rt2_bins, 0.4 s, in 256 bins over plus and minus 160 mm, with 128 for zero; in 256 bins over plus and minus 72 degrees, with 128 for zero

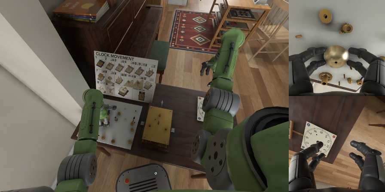R 520 -501 204, 0 0 -100, 100 0 0, 69, tips 18 -43 146, 18 43 147, -18 43 147, -18 -43 147. L 489 153 12, 1 0 -100, -100 8 -1, 52, tips 18 34 133, 18 -34 133, -18 -36 133, -18 34 133. Base. Camera 104 -17 765, 55 -12 -82, -21 -98 0

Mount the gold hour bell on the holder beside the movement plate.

0 128 128 128 128 128 128 114 128 128 128 128 128 128 128 128 128 128 128 128 122 128 128 128 128 128 150 128 128 128 128 128 128 128 129 128 128 128 128 128 128 128
